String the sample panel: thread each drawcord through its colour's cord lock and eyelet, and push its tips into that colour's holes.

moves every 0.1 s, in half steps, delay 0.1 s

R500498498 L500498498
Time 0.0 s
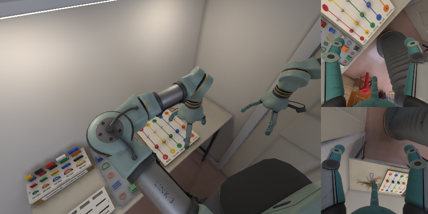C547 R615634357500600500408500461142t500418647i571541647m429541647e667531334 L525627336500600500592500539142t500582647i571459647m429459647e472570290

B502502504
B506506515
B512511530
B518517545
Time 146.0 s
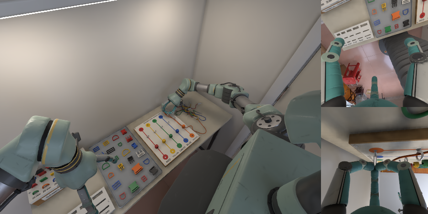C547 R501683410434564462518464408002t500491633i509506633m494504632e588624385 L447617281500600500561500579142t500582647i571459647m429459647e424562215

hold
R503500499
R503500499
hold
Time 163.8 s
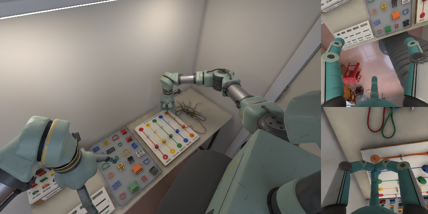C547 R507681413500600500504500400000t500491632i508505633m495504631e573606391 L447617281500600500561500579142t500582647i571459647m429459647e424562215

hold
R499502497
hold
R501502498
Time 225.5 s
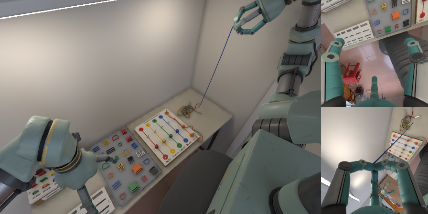C547 R569553400436571529515549414003t500491632i507503632m490506633e629576377 L447617281500600500561500579142t500582647i571459647m429459647e424562215

R500640496539440458500
R496646494537434457500
R490646489533430456500e537552466
R482648486531426455500e528538473
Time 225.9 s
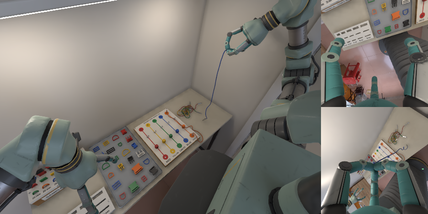C547 R569577400446580526555557439003t500491632i507503632m490506632e638588371 L447617281500600500561500579142t500582647i571459647m429459647e424562215

R475646482529422454500e514526484
R470646478527420455500
R469644477522418455500
R468644474519416458500
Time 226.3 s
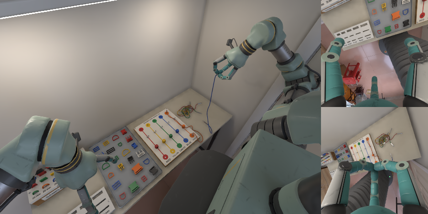C547 R565605397460590519589543485003t500491632i507502632m490506632e642594367 L447617281500600500561500579142t500582647i571459647m429459647e424562215

R469642477514414460500
R469644477511412461500
R469644477506412463500
R465644475502412466500
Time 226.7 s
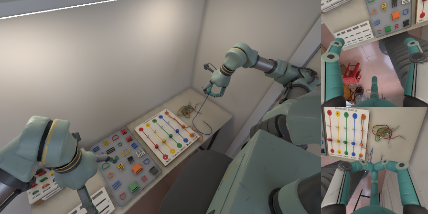C547 R560632393477597510591517538003t500491633i507502632m490506632e640591370 L447617281500600500561500579142t500582647i571459647m429459647e424562215

R461640469499412469500
R456632461497414472500e402492566
R445606442496424480500e391492563 Le500498500
R434574427497436488500
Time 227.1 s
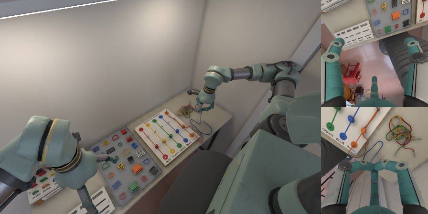C547 R553659388495600502558501581003t500491633i507502632m490506632e626588380 L447617281500600500561500579142t500582647i571459647m429459647e424562215

R425546409500450496500
R422530401501458498500
R421524399500462500500
R423526402499464502500
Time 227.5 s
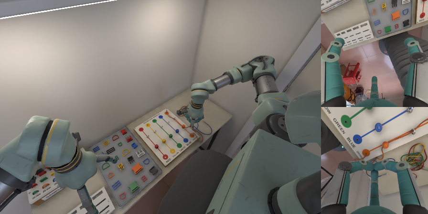C547 R541671374500600500526500596003t500491633i507502632m490506632e605588389 L447617281500600500561500579142t500582647i571459647m429459647e424562215

R439536416499470502500
R460548434499476502500
R488558458
R510564478499494502500
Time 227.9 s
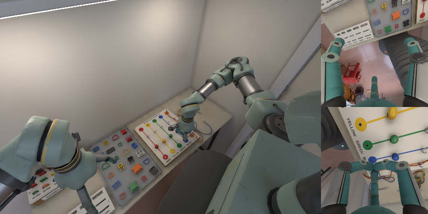C547 R529677358500600500506500600003t500491633i508502632m490506632e584592393 L447617281500600500561500579142t500582647i571459647m429459647e424562215

R518560495
R515548507
R502530514
R494516517
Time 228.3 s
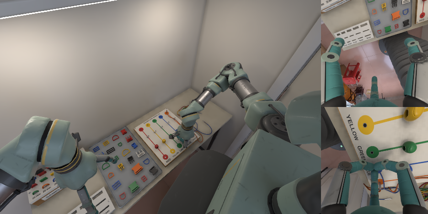C547 R530688356500600500504500600003t500491633i508502632m490506632e582599393 L447617281500600500561500579142t500582647i571459647m429459647e424562215

R494506513
hold
hold
hold
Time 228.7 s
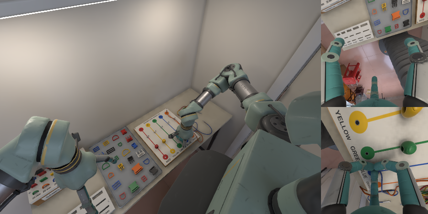C547 R530691358500600500504500600003t500491632i508502632m490506632e582600392 L447617281500600500561500579142t500582647i571459647m429459647e424562215

hold
Rt500501499i498501498m503498499
Rt500496500i503504500m499501500
Rt500494500i506506500m497502500
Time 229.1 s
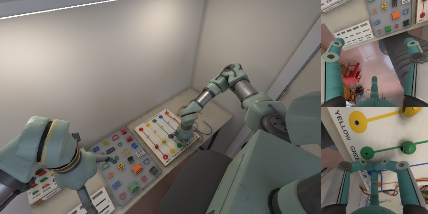C547 R530691358500600500504500600003t500491632i508502632m490506632e582600392 L447617281500600500561500579142t500582647i571459647m429459647e424562215

Rt500493501i506506501m496503501
Rt500495501i505505501
R501496498m496503502
R501480498500502500500t500500499i501500500
